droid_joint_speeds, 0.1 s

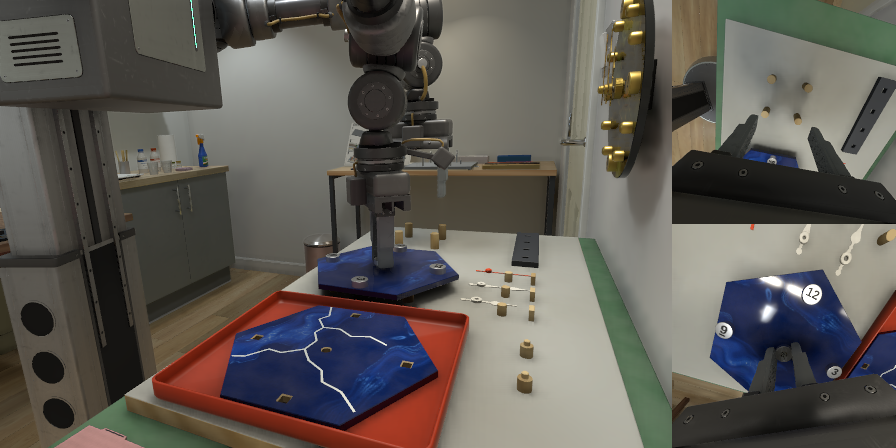R joints 85 14 -111 101 -70 -8 -21, 462 -106 56, 0 0 -100, 31 -95 0, 21. L joints 95 9 -113 92 -67 4 65, 521 87 119, 0 0 -100, 96 -29 0, 70. Torso joints 833. Base. Camera 489 -671 234, -15 96 -22, 99 15 -5

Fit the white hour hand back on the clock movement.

[0.00, -0.03, -0.10, -0.02, 0.09, -0.03, 2.27, 1.00, -0.05, -0.01, -0.02, -0.03, 0.03, -0.04, -0.02, 0.36, 0.027, 0.000, 0.000, 0.00]
